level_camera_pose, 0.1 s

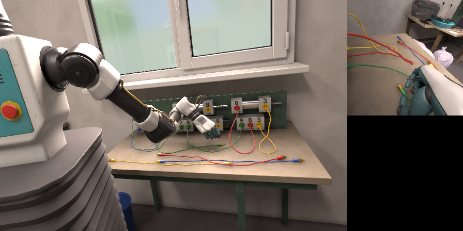R 153 432 942, 37 91 20, 44 1 -90, 9, tips 17 29 107, 17 65 108, 6 43 74, -10 40 66, -22 39 59. Base. Camera 478, -4 29 96, 99 14 0
R538608486537591520544501410009t500500500i500500500m500500500r500500500l500500500 B500500500

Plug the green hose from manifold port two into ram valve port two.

R536609485541590517538500408009i500501500l501501499
